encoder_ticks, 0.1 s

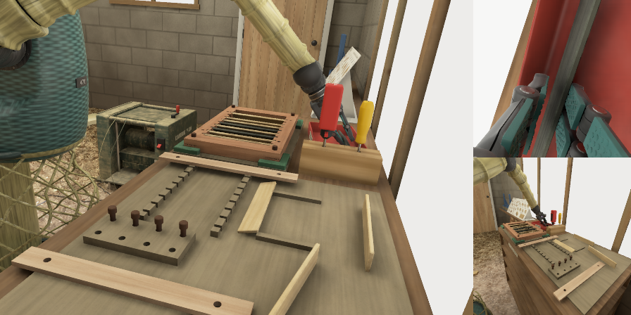R joints 123 -14 17 75 -62 -23 -14, 994 64 39, 61 -5 -79, -79 6 -61, 20. Torso joints 522. Base. Camera 693 -976 344, -3 93 -36, 100 6 7
3451,1893,2236,2900,1345,1787,1886,20,522,0,0,2048

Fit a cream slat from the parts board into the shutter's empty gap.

3468,1892,2238,2917,1347,1789,1890,20,522,0,0,2048
